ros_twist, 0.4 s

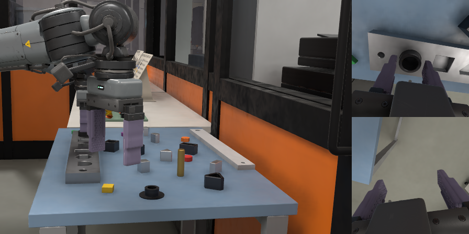R 330 -377 152, 0 0 -100, 51 -86 0, 94. L 276 319 56, 0 0 -100, -1 -100 0, 48. Base. Camera 290 -1086 333, 20 97 -17, 98 -19 3

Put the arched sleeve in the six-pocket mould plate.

right_twist: {linear: {x: 0.000, y: 0.000, z: 0.000}, angular: {x: 0.00, y: 0.00, z: 0.00}}
right_gripper: {position: 0.094}
left_twist: {linear: {x: 0.171, y: 0.012, z: 0.019}, angular: {x: 0.00, y: 0.00, z: -1.08}}
left_gripper: {position: 0.052}
cmd_vel: {linear: {x: 0.000, y: 0.000}, angular: {z: 0.000}}
